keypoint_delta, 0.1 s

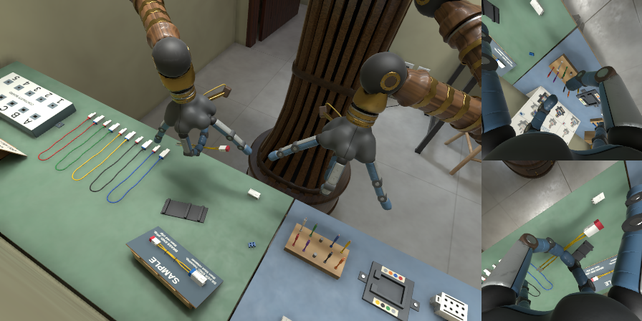R -77 633 563, 18 98 -2, -27 3 -96, 0, tips 0 -8 162, 139 0 163, 0 9 162, -137 0 164. L 242 585 413, -17 95 -26, 39 31 87, 30, tips 0 25 163, 146 0 158, 0 -25 163, -143 0 160. Base. Camera 1577, 4 77 63, 100 -6 0

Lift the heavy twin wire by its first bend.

R482498505531492488526494490t500502498i499500500m500496497r500500500 L481507510504501508499500500t500500500i500500500m500500500r496500496 B500500500
